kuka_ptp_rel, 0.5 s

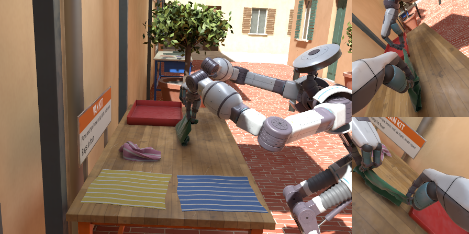R joints 134 42 -82 103 70 -75 48, 824 -90 1011, 4 0 -100, 97 26 4, 0, tips 21 51 152, 30 68 154, 6 61 152. L joints 118 41 -61 89 103 -80 -33, 803 121 983, 2 -3 -100, -18 98 -3, 0, tips 21 -53 151, 30 -71 154, 6 -68 153. Torso joints 271. Base. Camera 881 1900 1459, 0 -97 -26, -100 -2 4

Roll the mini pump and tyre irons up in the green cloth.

R: PTP_REL {A1 -1.47, A2 3.41, A3 -0.05, A4 7.05, A5 -1.83, A6 -0.44, A7 3.73}
L: PTP_REL {A1 -2.09, A2 2.35, A3 -0.37, A4 5.58, A5 -0.75, A6 2.37, A7 2.33}
SET_torso({t1 -1.2})
